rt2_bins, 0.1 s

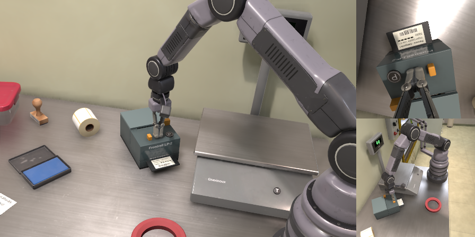R 498 -3 1003, 0 0 -100, 34 94 0, 0. Camera -112 607 1614, 56 -63 -55, -71 -70 8

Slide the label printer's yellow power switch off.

0 129 130 128 128 128 128 254
